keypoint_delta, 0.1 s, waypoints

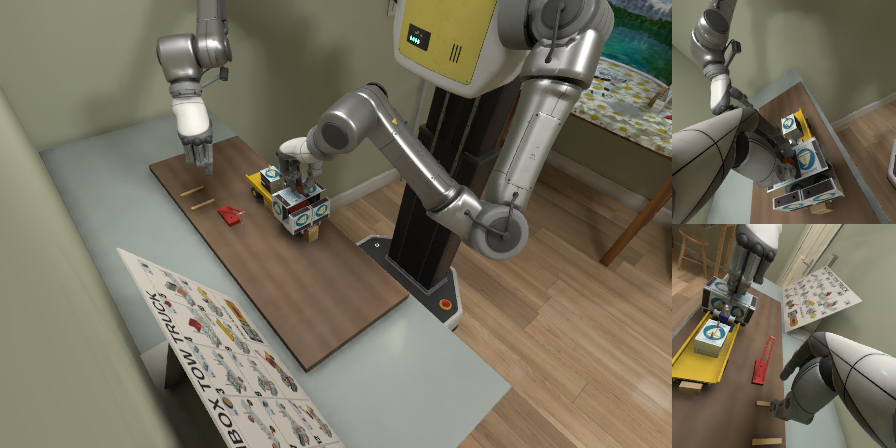R -254 552 728, 0 100 0, 30 0 -95, 19, tips 14 25 134, 17 73 136, 6 47 80, -11 43 71. L -36 536 652, -2 100 0, 77 2 -64, 10, tips 17 -39 135, 26 -65 136, 7 -65 136, -11 -44 64. Base. Camera 1535, 5 70 71, 100 -7 0

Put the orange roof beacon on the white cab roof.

R500500500504500490497500511t502509500i500494500m500500500r500500500 L500500500508499494492499507t499507500i500494500m500493500r500500502 B501500500
